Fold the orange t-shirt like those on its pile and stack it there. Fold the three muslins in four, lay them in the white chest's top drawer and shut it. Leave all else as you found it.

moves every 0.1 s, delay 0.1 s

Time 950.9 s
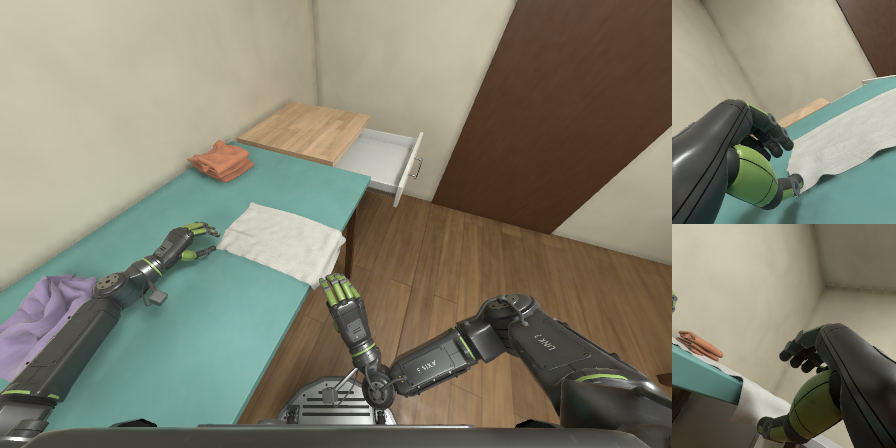C548 R494636316456536582486407533067t515506624i521587625m504588625r488589621l473589609e583608287 L410630353543566562476574438027t515474624i521432625m504432625r488432622l472430609e385605236 E500548

R501509499514498506500e488514489
R501509499514498506500e486514489
R501510499514498507500e485516486
R500510499513498507500e483517484
R500510500513498507500e479515485
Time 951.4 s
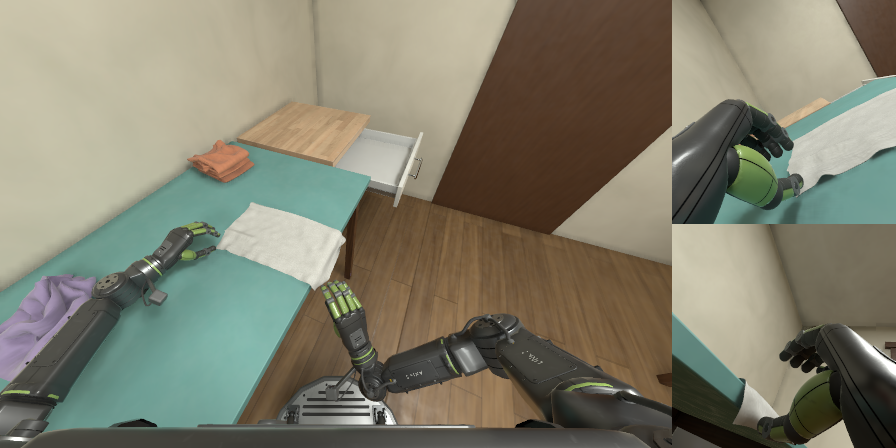C548 R494641316449504586498400503067t515506624i521587625m504588625r488589621l473589609e577617280 L410629353543566562476574438027t515474624i521432625m504432625r488432622l472430609e385605236 E500548

R500509501513498508500e473513489
R495509507512498508500e464513490
R489508513511498507500e456512489
R486503516506499504500e462507492
R486500517e474503496
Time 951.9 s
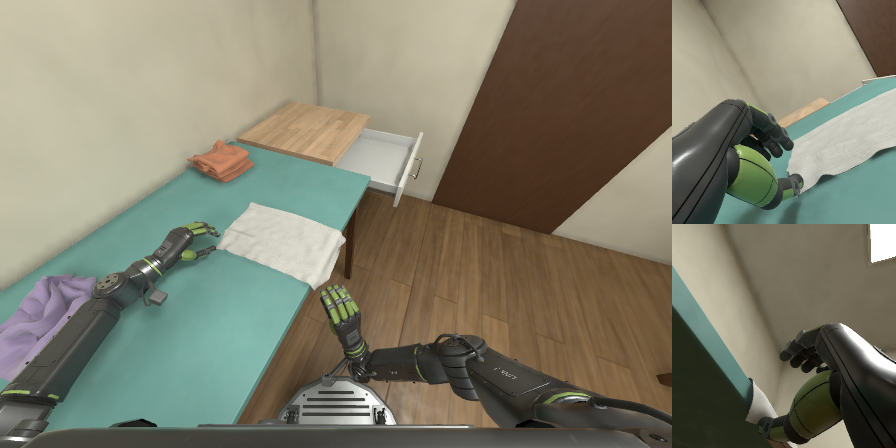C548 R492645318447478582512402481067t515506624i521587625m504588625r488589621l473589609e559624273 L410629353543566562476574438027t515474624i521432625m504432625r488432622l472430609e385605236 E500548

R490500515e482501499
R493499511e487500501
R496499506e492500501
Re497500501
hold
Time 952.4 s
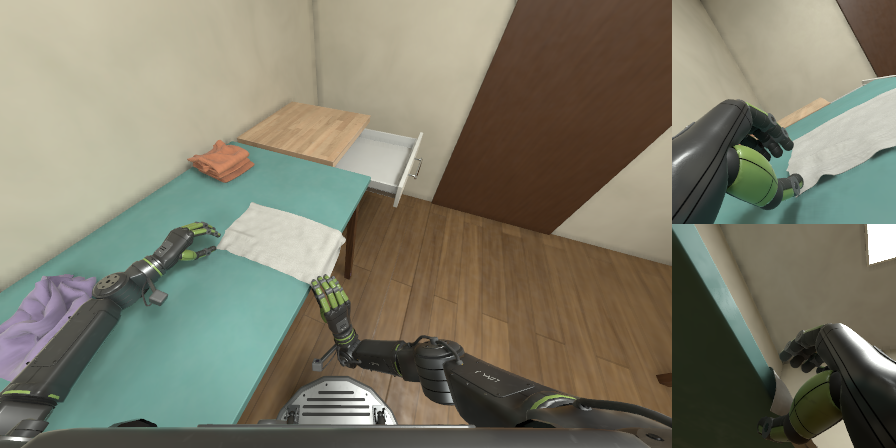C548 R486645325447474581514403478067t515506624i521587625m504588625r488589621l473589609e550624272 L410630353543566562476574438027t515474624i521432625m504432625r488432622l472430609e385605236 E500548

hold
R501496499
R501492499
R502490499501500501500
R503490498
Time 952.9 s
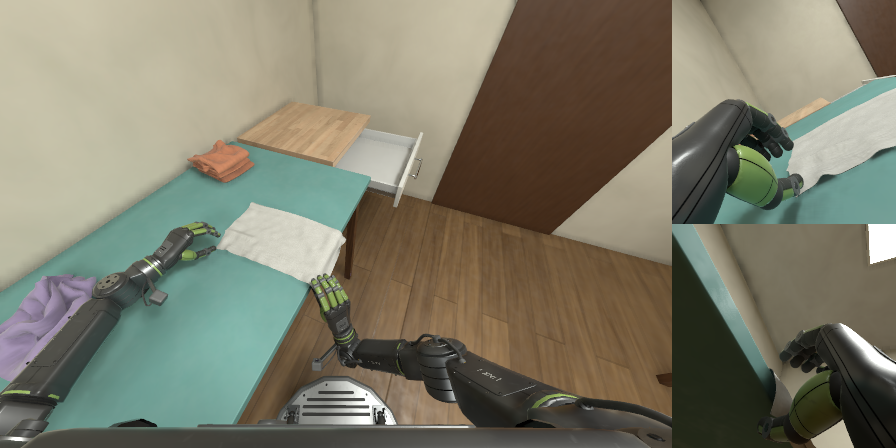C548 R486644325447475581514403479067t515506624i521587625m504588625r488589621l473589609e552624274 L410630353543566562476574438027t515474624i521432625m504432625r488432622l472430609e386605236 E500548

R506491496
R509492495
R508491496
R506490497500500500500
R505489497
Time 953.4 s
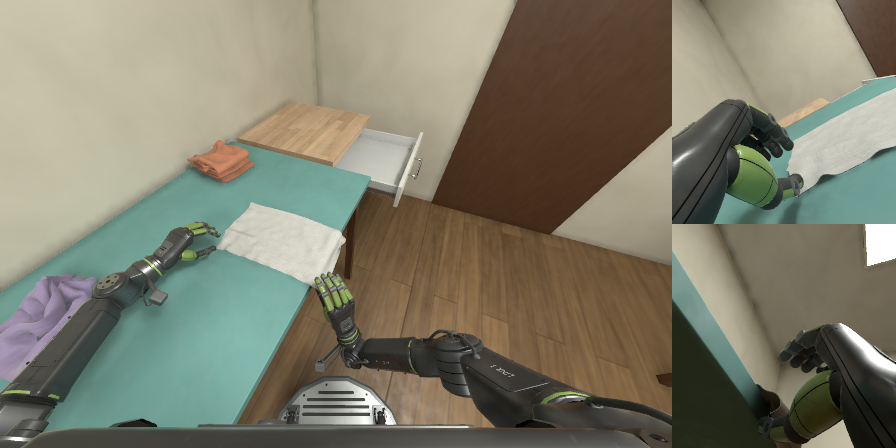C548 R488639324447474581515404478067t515506624i521587625m504588625r488589621l473589609e560623275 L410630353543566562476574438027t515474624i521432625m504432625r488432622l472430609e385605236 E500548

R504489497
R502490498
R501492499
R501495500
hold
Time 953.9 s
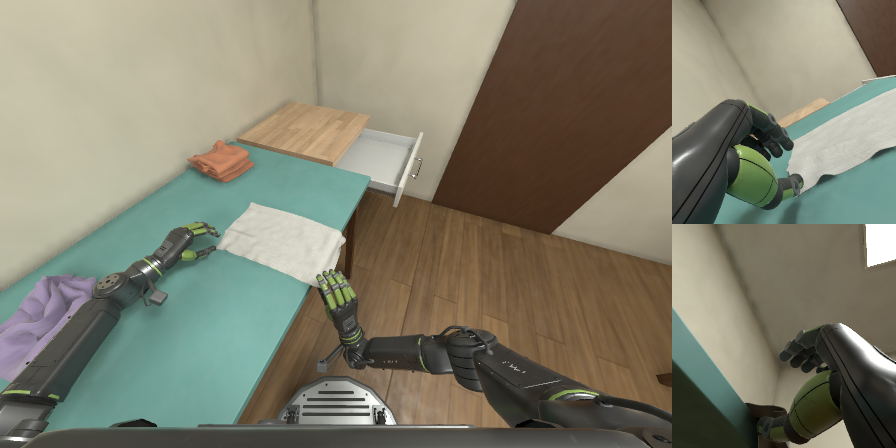C548 R490634323447474581514403478067t515506624i521587625m504588625r488589621l473589609e566621277 L410630353543566562476574438027t515474624i521432625m504432625r488432622l472430609e385605236 E500548

hold
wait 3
R501500499
hold
hold
hold
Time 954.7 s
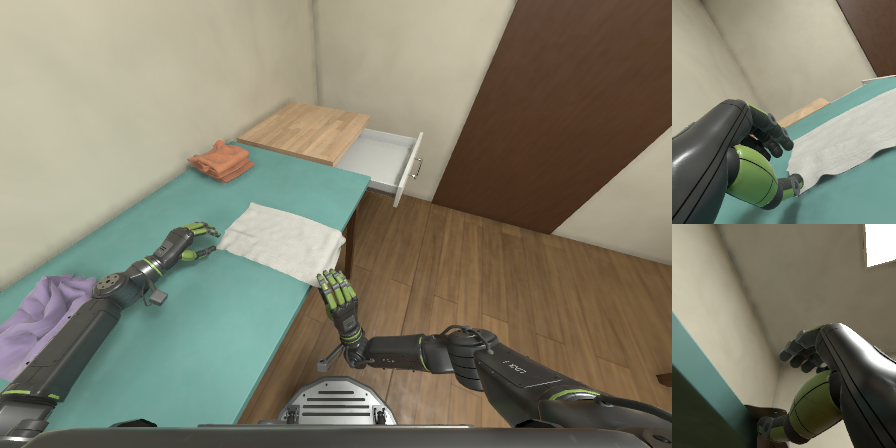C548 R490634323447474581514404478067t515506624i521587625m504588625r488589621l473589609e566621277 L410630353543566562476574438027t515474624i521432625m504432625r488432622l472430609e385605236 E500548

R500500500t500506500i500495500m500495500r500495500l500497500
R500501500l500497500
R501502500m500495500r500495500l500498500
Rt500505500i500495500m500495500r500495500l499502499
R501501500t500504500i500495500m500495500r500495500l499503498
R501501500t500504500i500495500m500495500r500495500l499507498
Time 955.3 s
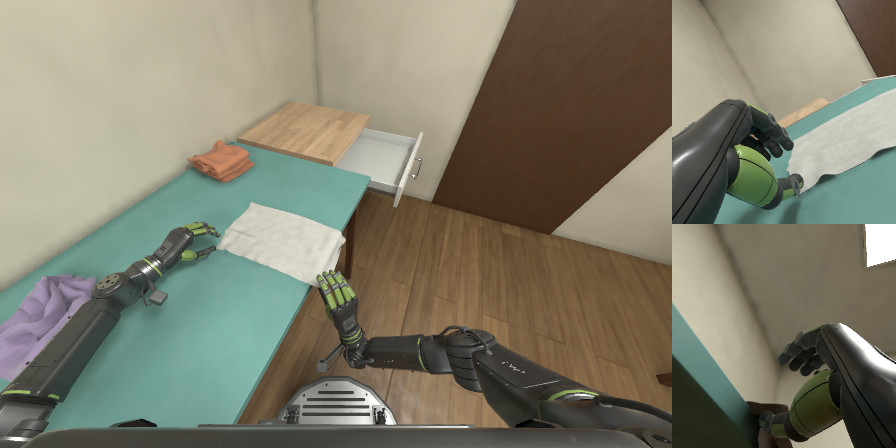C548 R490635323447474581514403478056t515512624i521582625m504582625r488583621l473582611e565622277 L410630353543566562476574438027t515474624i521432625m504432625r488432622l472430609e385605236 E500548

R501501500t500504500i500495500m500495500r500495500l499508498
R500501500t500504500i500495500m500495500r500495500
R500502500t500504500i500495500m500496500r500495500
R501502500t500504500i500495500m500496500r500495500
R501501500t500504500i500495500m500496500r500496500
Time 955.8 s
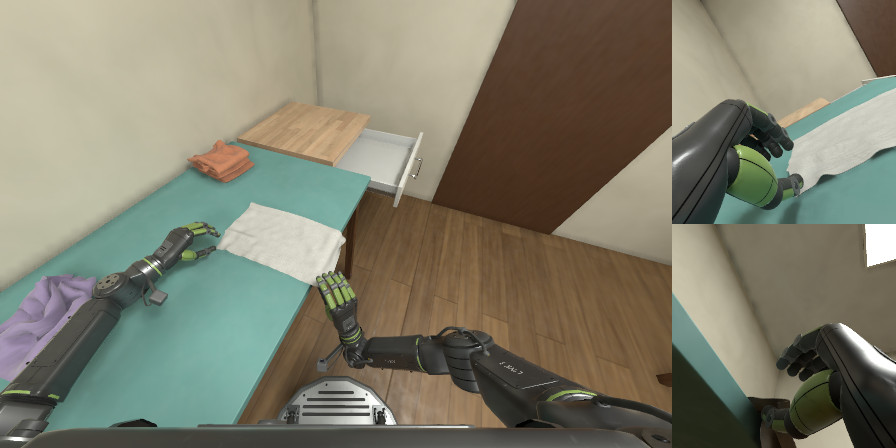C548 R490636323447474581514404478041t515518624i521574626m504575625r488575621l472590609e564622276 L410630353543566562476574438027t515474624i521432625m504432625r488432622l472430609e385605236 E500548

R501501500t500504500i500494500m500496500r500496500
R501502500t500504500i500494500m500496500r500496500
R501502500t500504500i500494500m500496500r500496500
R500501500t500504500i500494500m500496500r500496500
R500501501t500504500i500494500m500496500r500496500
